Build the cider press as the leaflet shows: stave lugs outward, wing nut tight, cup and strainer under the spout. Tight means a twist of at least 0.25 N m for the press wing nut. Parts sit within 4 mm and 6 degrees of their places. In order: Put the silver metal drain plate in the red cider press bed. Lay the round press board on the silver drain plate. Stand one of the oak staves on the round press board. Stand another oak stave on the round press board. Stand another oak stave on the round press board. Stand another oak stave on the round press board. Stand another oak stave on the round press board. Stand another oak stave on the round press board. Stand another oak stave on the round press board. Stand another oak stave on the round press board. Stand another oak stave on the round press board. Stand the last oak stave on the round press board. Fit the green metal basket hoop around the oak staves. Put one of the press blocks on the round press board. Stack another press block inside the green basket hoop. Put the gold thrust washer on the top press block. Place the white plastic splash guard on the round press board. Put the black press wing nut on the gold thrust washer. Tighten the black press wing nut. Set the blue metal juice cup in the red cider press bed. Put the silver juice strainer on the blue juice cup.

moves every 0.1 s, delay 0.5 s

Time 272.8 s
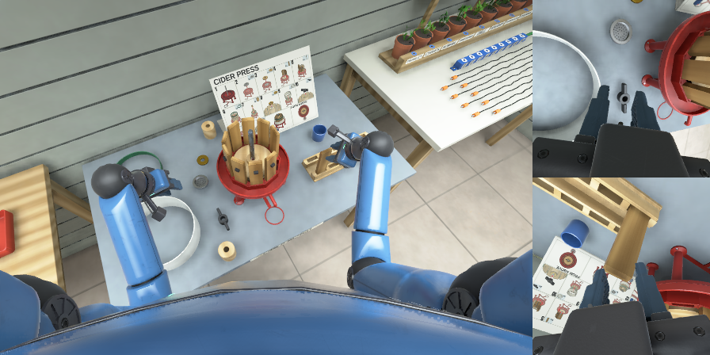C561 R554683370477587544466535413034e556648267 L431672331520590538589467531030e445652241

R498499502493485491500
R499499502493485492500
R499499502492485493500
R498499502492485493500
R498498502492485493500
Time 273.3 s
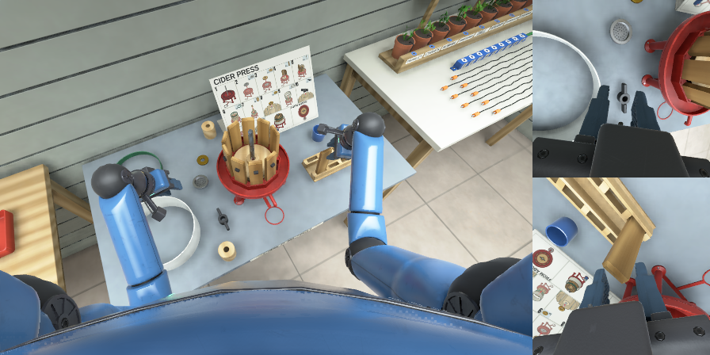C561 R553682371485595528497528404034e555645278 L431672331520590538589467531030e445652241

R499498502492485494500
R499498502492487495500
R499499501494490496500
R500499500497494498500
hold
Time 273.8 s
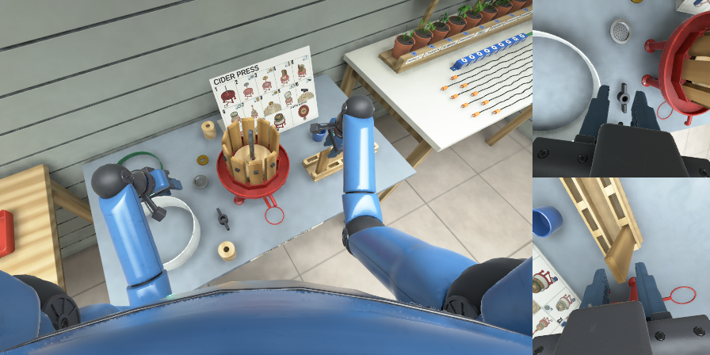C561 R553682372494599511529513405034e554640288 L431672331520590538589467531030e445652241

R500499500
hold
R500500500500500500515
R500500500
hold
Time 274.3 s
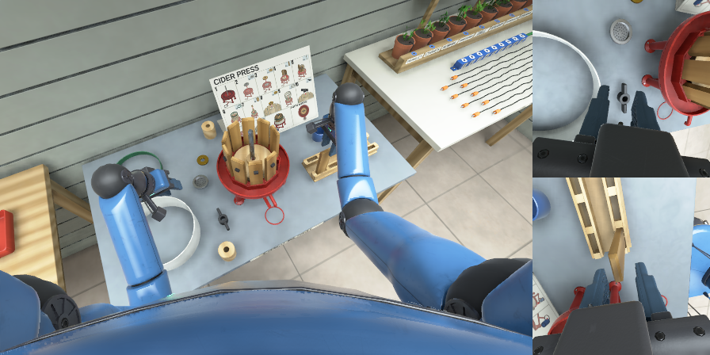C561 R552681373500600500546500411034e553637294 L431672331520590538589467531030e445652240

hold
hold
hold
hold
hold
R499510500
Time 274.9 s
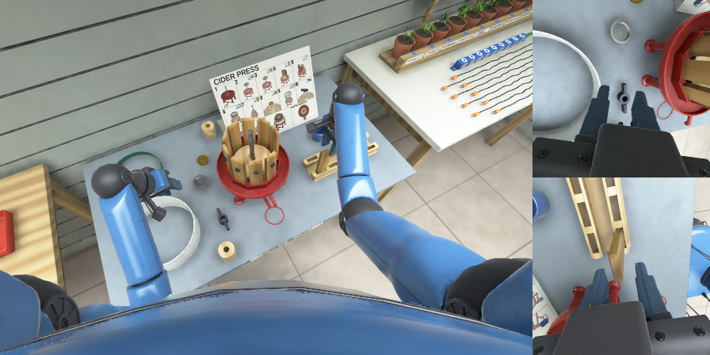C561 R552681373500600500546500411038e553637294 L431672331520590538589467531030e445652241

R499519500
R500523500
R500521500
R500512499
hold
R500500500
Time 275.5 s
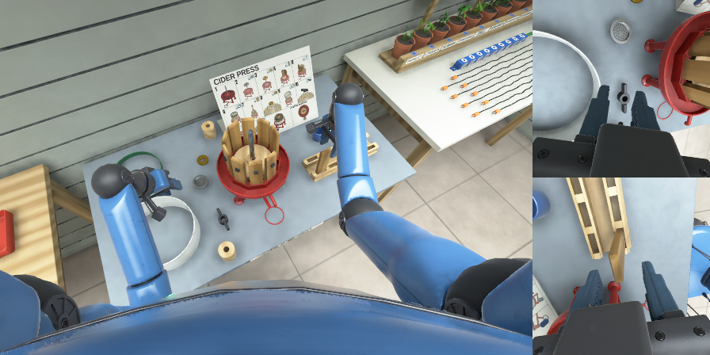C561 R552684373500600500546500411049e553637294 L431672331520590538589467531030e445652241

R500500500500500500460
R500500500500500500460
R500500500500500500460
R500500500500500500460
R500499500500500500471
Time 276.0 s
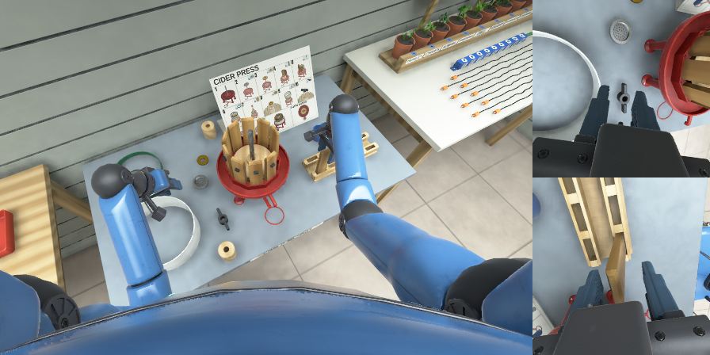C561 R552691373500600500546500411049e553637293 L431672331520590538589467531030e445652241

hold
hold
hold
hold
hold
R500485499
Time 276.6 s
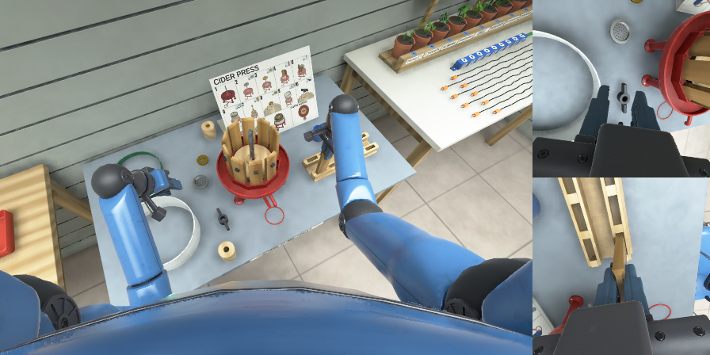C561 R552691373500600500546500411011e552637293 L431672331520590538589467531030e445652241

R499471500500499500500
R497465500500495500500
R495467500500490500500
R492478501501486500500
R490490502501483500500
R490496502500481500500
R490497502501481500500
